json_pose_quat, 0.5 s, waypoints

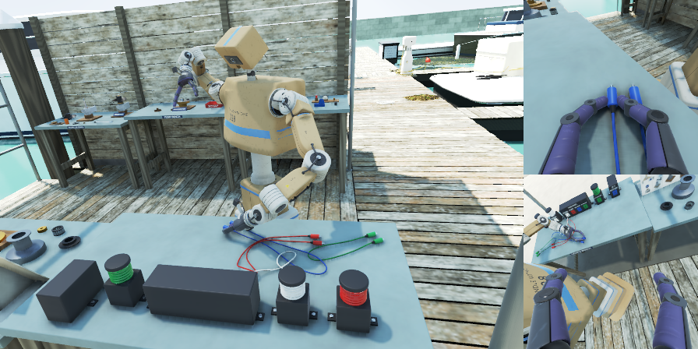R 221 -282 1283, 42 54 -73, 46 -82 -34, 126, tips 0 -74 146, 0 74 147. L 383 270 873, 18 -80 -57, -98 -22 0, 11, tips 0 17 147, 0 -11 147. Base. Camera 879 1206 1562, -53 -74 -41, -78 61 -8
{"right": {"position": [0.221, -0.282, 1.283], "rotation": [0.240, -0.913, -0.179, -0.277], "gripper": 0.126, "thumb": [0.000, -0.074, 0.146], "index": [0.000, 0.074, 0.147]}, "left": {"position": [0.383, 0.270, 0.873], "rotation": [0.292, 0.691, -0.553, 0.363], "gripper": 0.011, "thumb": [0.000, 0.017, 0.147], "index": [0.000, -0.011, 0.147]}, "base": [0.000, 0.000, 0.000]}

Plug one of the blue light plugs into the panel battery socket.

{"right": {"position": [0.221, -0.281, 1.283], "rotation": [0.239, -0.913, -0.179, -0.277]}, "left": {"position": [0.386, 0.272, 0.878], "rotation": [0.287, 0.695, -0.549, 0.364], "gripper": 0.000, "thumb": [0.000, -0.022, 0.121], "index": [0.000, 0.037, 0.107]}}
